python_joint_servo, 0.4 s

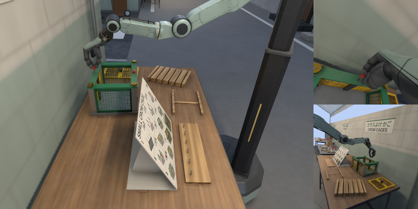R joints -37 55 44 -14 -65 24, 751 472 228, 0 0 -100, 96 27 0, 6, tips 19 44 149, 30 71 150, 8 67 149, -13 51 68. Torso joints 684. Base. Camera -108 1321 737, 40 -74 -55, -87 -49 3
arm.servo_j([-0.647, 0.964, 0.773, -0.249, -1.136, 0.413])
arm.gripper.move(0.006)
arm.move_thumb(0.019, 0.044, 0.149)
arm.move_index(0.030, 0.071, 0.150)
arm.move_middle(0.008, 0.067, 0.149)
arm.move_ring(-0.013, 0.051, 0.068)
torso.move(0.684)
base.move(0.000, 0.000, 0.000)

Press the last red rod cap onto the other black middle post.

arm.servo_j([-0.647, 0.953, 0.757, -0.253, -1.111, 0.421])
arm.gripper.move(0.000)
arm.move_thumb(0.022, 0.063, 0.142)
arm.move_index(0.028, 0.057, 0.145)
arm.move_middle(0.008, 0.061, 0.146)
